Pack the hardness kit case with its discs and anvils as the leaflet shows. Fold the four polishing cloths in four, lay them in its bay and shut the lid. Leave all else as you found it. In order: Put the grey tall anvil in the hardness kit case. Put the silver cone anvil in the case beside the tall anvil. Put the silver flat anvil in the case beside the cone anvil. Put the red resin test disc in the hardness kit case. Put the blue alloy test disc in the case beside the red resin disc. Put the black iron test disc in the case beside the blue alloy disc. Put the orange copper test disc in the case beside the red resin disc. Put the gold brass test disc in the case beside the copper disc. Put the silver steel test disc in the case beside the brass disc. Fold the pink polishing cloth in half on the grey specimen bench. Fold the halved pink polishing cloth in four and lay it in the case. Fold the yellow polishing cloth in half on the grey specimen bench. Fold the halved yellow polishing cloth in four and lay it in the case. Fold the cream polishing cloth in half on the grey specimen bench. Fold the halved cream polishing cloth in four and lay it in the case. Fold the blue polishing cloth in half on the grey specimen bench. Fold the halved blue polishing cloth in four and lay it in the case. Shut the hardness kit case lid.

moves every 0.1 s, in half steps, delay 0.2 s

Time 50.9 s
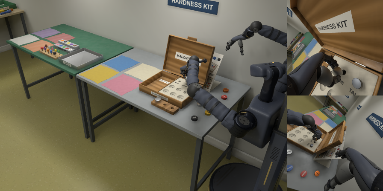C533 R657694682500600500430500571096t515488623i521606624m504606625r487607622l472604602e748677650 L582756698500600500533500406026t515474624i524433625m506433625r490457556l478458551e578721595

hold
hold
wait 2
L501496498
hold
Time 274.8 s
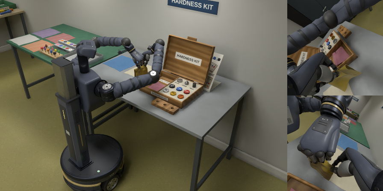C533 R501746735486598484423500564000t516538625i516553626m507545563r490543556l478542551e516733661 L490746721513598516423500564000t513462625i516447626m506455563r490457556l478458551e399713772

R525516478499500498500e507502481 L525516478
R525514478497500495500e505498481 L525516478497500497500
R525514478495500495500e504500485 L525514478495500495500e515506490
R524514480495500495500e504502487 L525512478495500495500e515506490
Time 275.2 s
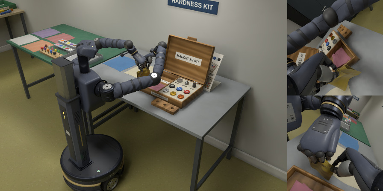C533 R507750730488598483423502564000t516538625i516553626m507545563r490543556l478542551e518735656 L496750717514598515423501564000t513461625i516447626m506455563r490457556l478458551e405715769

R527514479495500495500 L525512478495500495500e518508488
R527514477495500495500 L525514478495500495500e517510490
R525512478495500495500 L526514476495500495500e518510488
R525512478495500495500 L525514478495500495500
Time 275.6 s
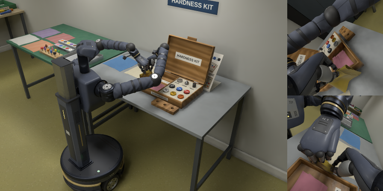C533 R513753725492598480423507564000t516538625i516553626m507545563r490543556l478542551e519735653 L501753712518598512423506563000t513461625i516447626m506455563r490457556l478458551e409716766

R525514478495500495500 L525514478496500493500
R525516478495500495500 L525514478496500493500
R525516478495500495500 L525516478495500495500
R525514478494500492500 L524516480493500494500
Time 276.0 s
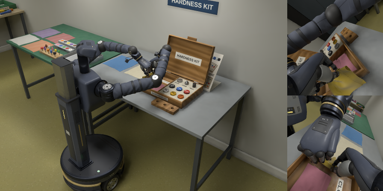C533 R518756721495597477424511564000t516538625i516553626m507545563r490543556l478542551e519736651 L507756707522597509423511563000t513461625i516447626m506455563r490457556l478458551e412718764

R524516480494498492500 L524516480494500492500
R524516480493498494500 L524516480494500492500
R524516480493500494500 L524516480494500492500
R522514481495500495500 L523516479495500495500e514508487
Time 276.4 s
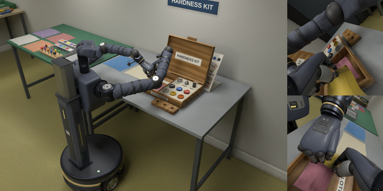C533 R524760716501596472424519562000t516538625i516553626m507545563r490543556l478542551e520737648 L513760702527596505424518562000t513461625i516447626m506455563r490457556l478458551e417723761

R520514483495500495500 L520514483495500495500
R515510485497500495500 L515510485
R510506493 L509508492499500498500
R505502497499500498500 L505502497499500498500
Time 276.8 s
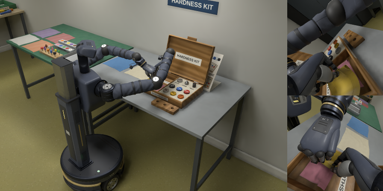C533 R529763712504595469425523562000t516538625i516553626m507545563r490543556l478542551e520737647 L517763699530595502425523562000t513461625i516447626m506455563r490457556l478458551e420725759

hold
hold
hold
R502504499 L501502498
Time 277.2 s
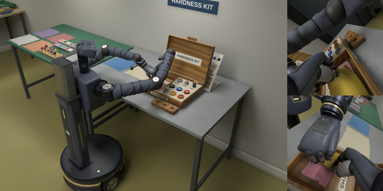C533 R530763711505595469425525562000t516538625i516553626m507545563r490543556l478542551e520738646 L518763698531595501425524562000t513461625i516447626m506455563r490457556l478458551e420726759

R505508495 L504506495499500498500
R509512492499500498500 L509512492
R511514491497500497500 L511516491497500497500
R512516489495500496500 L512518489497500495500
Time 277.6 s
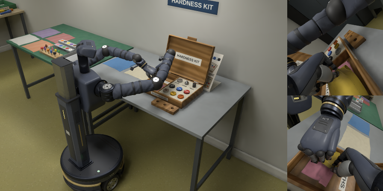C533 R530764711506595468425525562000t516538625i516553626m507545563r490543556l478542551e521738646 L519764697532595500425525561000t513461625i516447626m506455563r490457556l478458551e421726759

R514518487495500495500e501498490 L514518487495500495500
R514520487497500495500 L514518487495500495500
R514518487497500495500 L514520487495500495500
R513520489495500495500 L514520487495500495500
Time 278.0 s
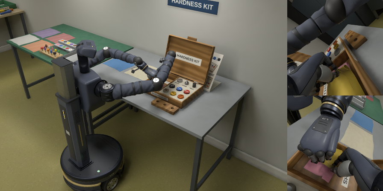C533 R534769708509593465426530561000t516538625i516553626m507545563r490543556l478542551e521739643 L522769694536593497426530561000t513461625i516447626m506455563r490457556l478458551e423730757

R513518489495500495500 L513520489495500495500
R513518489495500495500 L513518489495500495500e509534496
R512516489495500495500 L512516489495500495500e509536496
R509512492497500495500 L509512492
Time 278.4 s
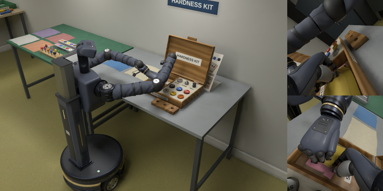C533 R537772705512592463427534560000t516538625i516553626m507545563r490543556l478542551e521740643 L525773692539592495427534560000t513461625i516447626m506455563r490457556l478458551e424733756

R505508495497500497500 L505506495499500498500
R502504499499500498500 L503502497
L500502500
R500500500
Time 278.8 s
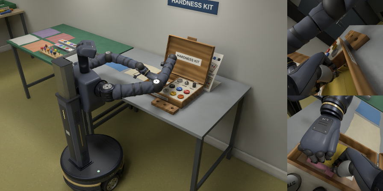C533 R539775704515591460428537559000t516538625i516553626m507545563r490543556l478542551e521740642 L527775690541591493428537559000t513461625i516447626m506455563r490457556l478458551e426738755

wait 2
Rt502528488i505474488 Lt504474489i505527487
Rt501516493i503486494m500499504r500498502l501499503 L500498500t504485494i503515493m500501504r500502502l501501502
R500498500t500499498i499506500m500500507r500498506 Lt502502499i500497499m500500507r500501504l500501504
Rt499491499i498512500m500499510l501498507 Lt501510500i498489499m500501510r500502505l501502507
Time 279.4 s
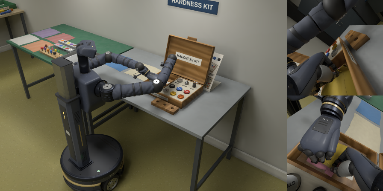C533 R539775704515591461429538559000t516538625i516553626m507545563r490543556l478542551e521740642 L527775690541591493428537559000t513461625i517447626m506455563r490457556l478458551e426738755

Rt499489500i497513499r500499504l500499504 Lt502512500i498489499m500501508r500501504l501502506
Rm500499504r500500502 Li498491500m500500502r500500502
Rt500497500i500503500r500500502l500500502 Lt500503500i499497500m500500501r500500502l500500502
Rr500500502 Lr500500502
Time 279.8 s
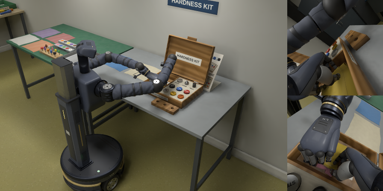C533 R539775704515591461429538559009t515530624i515564625m507544573r490540562l479539557e521740642 L527775690541591493428537559009t515470624i515436625m507456574r490459562l479461558e426738755

Rr500500502 Lr500500502
R498498501r500500502l500500501 L498498501t500499500r500500502
hold
R498496501 L499496502
Lr500501501
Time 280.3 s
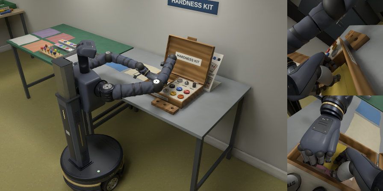C533 R539774704515591461429538559011t515529624i516565625m507543574r490540565l478539559e521740642 L527775690541591493428537559011t515471624i515435625m507456574r490459565l478461559e426738755

L498496499
R500498500
hold
R498498501
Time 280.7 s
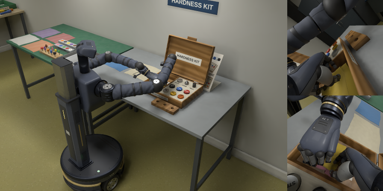C533 R538774704515591461429538559011t515529624i515565625m507543574r490540566l478539559e521740642 L527774691541591493428537559010t515471624i515435625m507456574r490460566l478461559e426738755

hold
hold
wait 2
R500492500501500502500 L499490502
R498482501 L497482503501500502500
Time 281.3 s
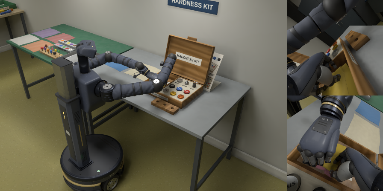C533 R538774704515591461429538559011t515529624i515565625m507543574r490540566l478539559e521740642 L527774691541591493428537559010t515471624i515435625m507456574r490460566l478461559e426738756

R495470503503500503500 L495470503503500503500
R495460505505500505500 L493462504505500505500
R489456509504500507500 L487456511507500506500
R484458514506500508500e495472509 L479456515506500508500
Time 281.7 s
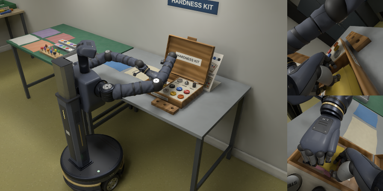C533 R537768705512592463427534560011t515529624i515565626m507543574r490540566l478539559e521738643 L526768691539592495427534560010t515471624i515435625m507456574r490460566l478461559e425734755

R480462519508502509500e495468505 L473462521505500510500
R477466521510502509500e496480505 L470466525507498510500
R477472523510502509500 L468470526509498511500
R477472523510502509500 L466472526507498512500
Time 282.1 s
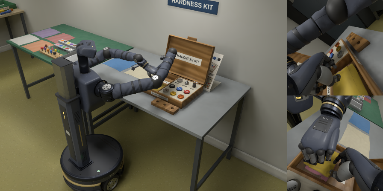C533 R534760708507594467426527562011t515529624i515565626m507543574r490540566l478539559e520734644 L521761695534594499425527561010t515471624i515435625m507456574r490460566l478461559e423730756

R475472522508502509500 L465472527505498512500
R475474522508502509500 L467474528507498510500
R477476523508502509500 L468476524508498509500e481472509
R480480519507502506500 L471478521506500508500e481472507
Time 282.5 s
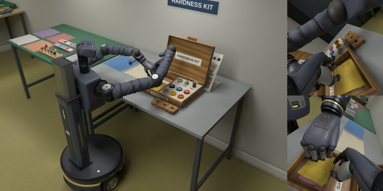C533 R527754714499597474425517564011t515529624i515565626m507543574r490540566l478539559e519732647 L513754702525597505422517561010t515471624i515435625m507456574r490460566l478461559e418723760

R484484514505502504500 L480482517504500507500e486484506
R489488509503500503500 L487490511
R495494505503500503500 L492494506
hold
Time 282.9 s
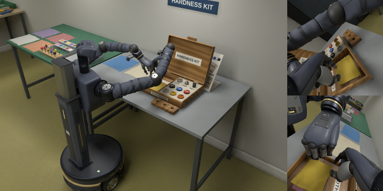C533 R524750717496597478426512566011t515529624i515565626m507543574r490540566l478539559e519731648 L508750705520598508421511561010t515471624i515435625m507456574r490460566l478461559e415719761

hold
hold
R497500503t500494500i500506500 L492500506501498502500t500507500i500494500
R494500507500502500500 L482500513501496502500
R488500513502506501500t500495500 L470500525501494502500i500495500
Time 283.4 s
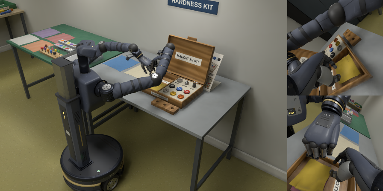C533 R523750718495598479426510566011t515528624i515565626m507543574r490540566l478539559e519731648 L507750706520598509421511561011t515471624i515435625m507456574r490460566l478461559e415719762

R485500516503508503500 L459500534501494502500
R482500520503508503500 L451500540501492504500
R481498522504508501500 L446500543501492504500e450488536
R479498521504508501500 L446498545501492504500e446486535
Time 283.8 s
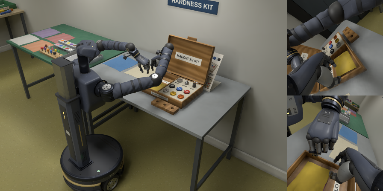C533 R521750721493598481428508569020t515523624i516571626m507543574r490540566l478539559e519732648 L500750712517598511419508557020t515478624i515429625m507456574r490460566l478461559e410718766

R479500521504508501500 L446498545501492504500
R481502524505510504500 L449502548503492505500
R480504526505510504500e500500500 L454504551503490505500
R483506524504518499500 L457506554498482506500
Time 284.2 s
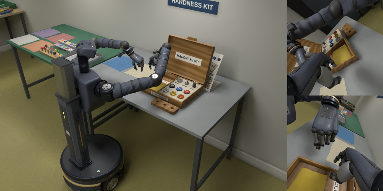C533 R516750726491598484433506574020t515523624i516571626m507543574r490540566l478539559e519732649 L488750722514598512415506552020t515478624i515429625m507456574r490460566l478461559e398716774

R483506524503526497500 L461506556496474505500
R483506524505530497500 L465506557497470503500e449492519
R485508525505532497500 L466508559497468503500e450492515
R487510525505532495500 L468510562495468503500e452498515
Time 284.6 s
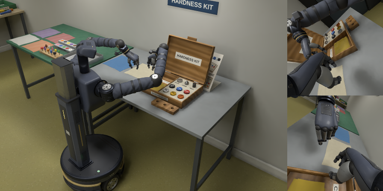C533 R512751732489599489447503585020t515523624i516571626m507543574r490540566l478539559e520733647 L477751735508599513407503535020t515478624i515429625m507456574r490460566l478461559e384716781

R484512527504530495500 L470510562495470503500e454502514
R486512527503530497500 L472512563496470505500
R488512526505530497500 L478514562496470505500
R493512525505532495500 L484514562497470503500
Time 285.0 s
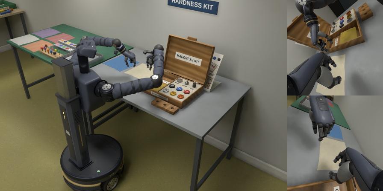C533 R509754737490599494466502594020t515523624i516571626m507543574r490540566l478539559e520732645 L471754747504599511401502515020t515478624i515429625m507456574r490460566l478461559e376716783

R497514524504532495500 L489514559498468501500
R499516525501530496500 L494514559496468501500
R504518524499530496500e496486507 L501516556496470499500
R508518523500532494500e495482509 L507518556496470499500
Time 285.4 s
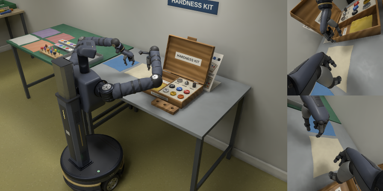C533 R508757743492600499489500599020t515523624i516571626m507543574r490540566l478539559e520732644 L468757760500600508400500492020t515478624i515429625m507456574r490460566l478461559e370717785

R510518522500532494500e496488507 L511520555496468499500
R511518520501530496500e496490513 L514518554497468497500
R513518520499530496500 L516520552497470497500
R513518520499530496500 L515518548497470497500
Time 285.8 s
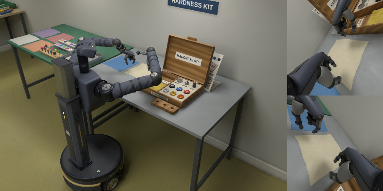C533 R510761749496600500516500599020t515523624i516571626m507543574r490540566l478539559e519729647 L469761774499600504406501466020t515478624i515429625m507456574r490460566l478461559e369719786

R513520520500530494500 L514520546496470499500e513502498
R513522518499526496500 L515522544496474499500e518502497
R515526519501520496500 L517524542499480498500
R519534520501512498500 L519534537501488498500
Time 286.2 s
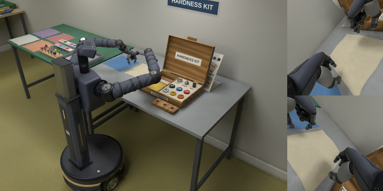C533 R513765753499600500535500594020t515523624i516571626m507543574r490540566l478539559e518727650 L472765783500600501415501448020t515478624i515429625m507456574r490460566l478461559e371720786

R522542519 L518540530500496500500
R518536516 L517536521
R514524510 L511524513
R505510505 L503510505
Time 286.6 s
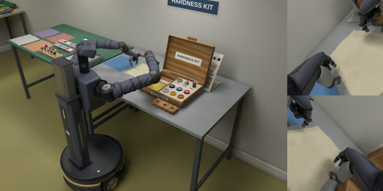C533 R517774757500600500542500591020t515523624i516571626m507543574r490540566l478539559e517731655 L477774791500600500419500442020t515478624i515429625m507456574r490460566l478461559e376725787

L500502500
hold
hold
R501502498 L500502500
R501504498 L500504500
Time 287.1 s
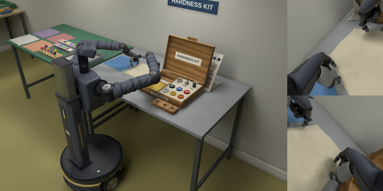C533 R518775758500600500541500591020t515523624i516571626m507543574r490540566l478539559e517732655 L477775792501600500419501442020t515478624i515429625m507456574r490460566l478461559e376726787

R500508500 L502506501
R502510501 L502508499
R502512499 L502510499
R502512499 L502512499
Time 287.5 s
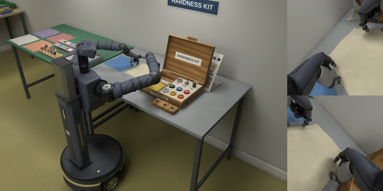C533 R518776758500600500541500591020t515523624i516571626m507543574r490540566l478539559e517732655 L477776792501600500419501442020t515478624i515429625m507456574r490460566l478461559e376726787

R500512500 L502512499
R500512500 L502512501
R500510500e501500498 L500512500
R501510498e500498500 L500512500
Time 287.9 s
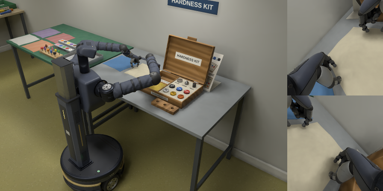C533 R518779758500600500541500591020t515523624i516571626m507543574r490540566l478539559e518733655 L478779792501600500419501442020t515478624i515429625m507456574r490460566l478461559e377727787

R501508498e500498500 L500508500
R500504500 L500506500
R500504500
Rt500499500
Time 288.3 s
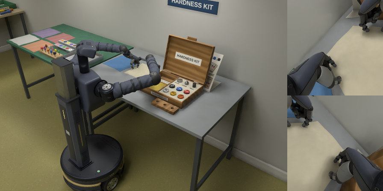C533 R518780758500600500541500591020t515523624i516571626m507543574r490540566l478539559e518733655 L478781792501600500419501442020t515478624i515429625m507456574r490460566l478461559e377728787

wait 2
Rt500504501i500495500 Lt500496500i500504500
hold
Rt500504500i499495500 L500504500t500496500i500504500
Rt500507500i500495500 Lt500496500i500504500
Ri500494500 Li500504500
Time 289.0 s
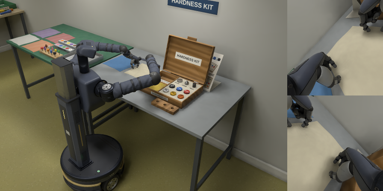C533 R518780758500600500541500591015t515525625i516567626m507543574r490540566l478539559e518733655 L478781792501600500419501442016t515475624i515432625m507456574r490460566l478461559e377728787

Rt500506500i500494500 Lt500496500i500505500
Rt500506500i500494500 Li500505500
Rt500506500i501494500 Lt501496500i501505500
Rt500506500i501493500 Lt501496500i501505500
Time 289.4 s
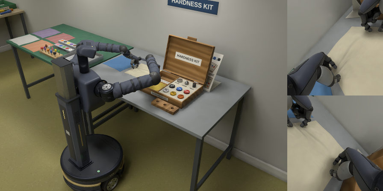C533 R518780758500600500541500591005t515532625i515560626m507543574r490540566l478539559e518733655 L478781791501600500419501442009t514471624i515437626m507456574r490460566l478461559e377728787

Rt501507499i501493499 Li501506500
Rt501507500i501493499 Lt500496500i500506500
Rt500506500i501494499 Lt500496500i501507499
Rt500502499 Lt500496500i501507499
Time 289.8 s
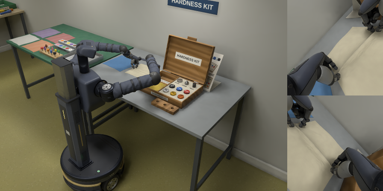C533 R518780758500600500541500591000t515538625i516553626m507543574r490540566l478539559e518733655 L478780792501600501419501442004t515468624i516441626m507456574r490460566l478461559e377728787

Rt500508497i501493497 Lt500496500i501506499
Rt502518493i503484494m500500498r500500498l501500498 Lt500496500i501505499
Rt503528489i505476489m500500497r500500497 Lt500496500i501505499
Rt503532487i504474486m500500497l501500497 Lt500495500
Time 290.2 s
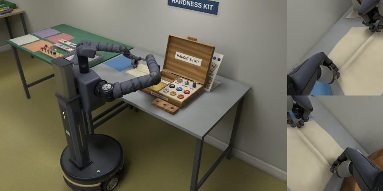C533 R518780758500600500541500591000t515538625i517551625m507543574r490540566l478539559e518733655 L478781792501600501419501442000t516464624i517447626m507456574r490460566l478461559e377728787

Rm500500497r500500497 Lt499494500
Rt509522491i503482489m500500497r500500497l500500498 Lt500493498i501507498
Rt509518492i503488493m500500497r500500497l500500498 Lt501483493i502517493m500500498r500499498l501500498
Rm500500497r500500497l500500498 Lt503475489i504524488m500500497r500500497
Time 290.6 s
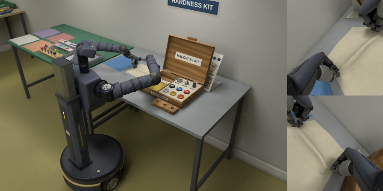C533 R518781758500600500541500591000t509551621i519537620m507544570r490540562l479539556e518733655 L478780791501600500419501442000t515462625i517449626m507456574r490460566l478461559e377728787

Rm500500497l500501498 Lt503474488i502525486m500500497r500500497l501500497
Rt509518492i503487492m500500497r500501497l500501498 Li499522487m500500497r500500497
Rm500500497l500501498 Lt508480491i503520488m500500497r500500497l501500498
R500500500m500500497l500501498 Lt508485493i502513492m500500497r500500497l500500498
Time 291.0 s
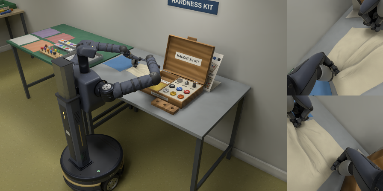C533 R518781758500600500541500591000t508551621i519539621m507545568r490540559l479540553e518733655 L478781792501600500419501442000t509450621i519460621m507456571r490460563l479461557e377728787

Rm500500497r499501499 Lm500500497r500500497l500500498
Rl500501499 Lm500500497l500500498
Rm500500498r499501499 Lm500500497r500499497l500499498
Rr500502499 Lm500500497l500499498
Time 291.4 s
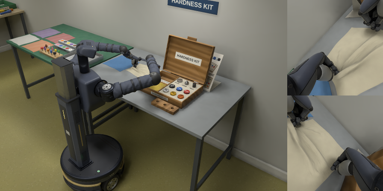C533 R518781758500600500541500591000t509551621i519538620m506546566r490542557l478541551e518733655 L478781792501600500419501442000t509449620i519462620m507456567r490460560l479461554e377728787

R499496502t509514494i502491495m500499499r500501500 Lt508489496i502509495m500500499r500500499l500500499
R498486501t507497501i499507502m500498503r500498502l500500502 Lt507505501i499492502m500501503r500500503l500500502
R495480503t506483503i497525505m500497508r500498505l501497505 L500498500t505522504i497475505r500501504l500501503
R495482503t505477503i497528505m500499505r500498509l501497507 Lt504525504i496467505m500501508r500500507l500501506
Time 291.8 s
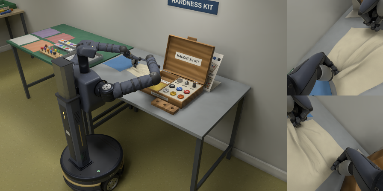C533 R518780758500600500541500591000t508551621i519539621m506546565r490543556l478542551e518733655 L478781792501600500419501442000t509450620i519462620m507456565r490460558l478460552e377728787

R498488501t504472504i497525505m500501504 Lt503526505m500500506
Rt506480503i497520503m500500502l500500504 Lt505518502i498482502m500500505l501500504
Rm500500502r500500502 Lt504513501r500500502
Rt502497500i499505500 Lt505510500
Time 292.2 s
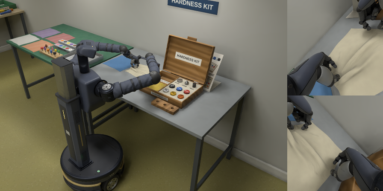C533 R518777758500600500542500591012t512528624i516565625m506545572r490540565l479539558e517732656 L478780792501600500419501442013t512472624i515431625m507457573r490460565l478461558e377728787

Rm500499501 Lt503507500
hold
hold
Lt499497500i500503499
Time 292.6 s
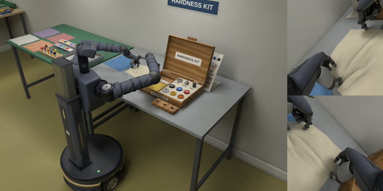C533 R518777758500600500541500591020t515523624i515571625m506544574r490540566l478539560e517732656 L478780792501600500419501442025t516483624i515427625m507457574r490460566l479461560e377728787

Lt499491500i500508499m500500497r500500498l500500498
Lt500488499i501510498r500500497l500500497
Lt500490499m500500497
Lt499504501i499493501m500500502r500500502l500500502
Lt499508502i499490502r500500502l500500502
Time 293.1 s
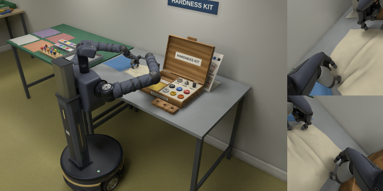C533 R518777758500600500541500591020t515522624i515572625m506543574r490540566l478539560e517732656 L478780792501600500419501442013t516474623i516436624m507457572r491460564l479461558e377728787

Lt499510502
Lt500508501
hold
Lt500505500
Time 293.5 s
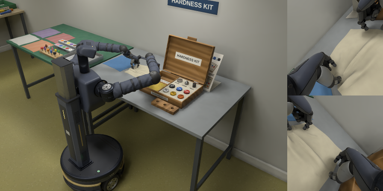C533 R518777758500600500541500591020t515522624i515572625m506543574r490540566l478539560e517732656 L478780792501600500419501442021t515478625i515427625m507457574r491460565l479461559e377728787

hold
L499504502
L501504504t501502500
L505504505t501501500
L508504509
